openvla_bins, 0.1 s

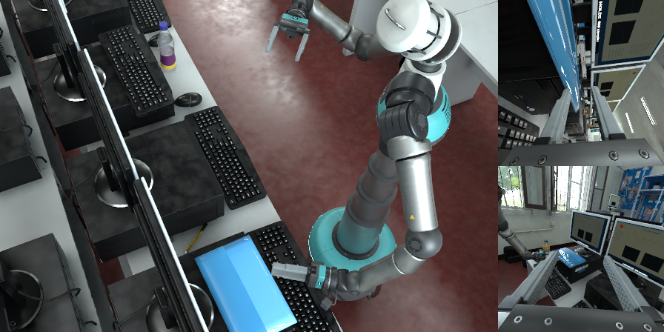R 102 -338 1602, -30 82 -48, -95 -28 12, 80. L 78 298 1549, -99 -16 7, 3 -56 -83, 36. Camera 2374, 3 -56 -83

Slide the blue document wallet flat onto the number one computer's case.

128 128 128 128 128 128 255 127 128 127 128 128 128 114
